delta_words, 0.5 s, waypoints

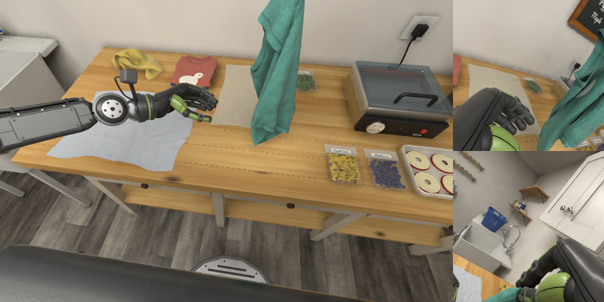R 127 135 433, -59 79 19, -75 -62 24, 0, tips 15 41 125, 23 52 126, 8 52 126, -12 47 121, -28 49 109. L -43 393 386, 90 40 -19, -21 1 -98, 41, tips 15 -18 124, 21 -74 125, 4 -74 125, -12 -75 122, -27 -79 110. Base. Head 8 56. Camera 1427, 0 83 55, 100 0 0

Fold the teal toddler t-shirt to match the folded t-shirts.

R right 0t507546472i495474487m497486492r500501500l500501500 L right 20 down 25 near 5 tipnear 1 tipright 4 close 15t500494500i500505500m500504500r500504500l500504500 B500500500 E499500
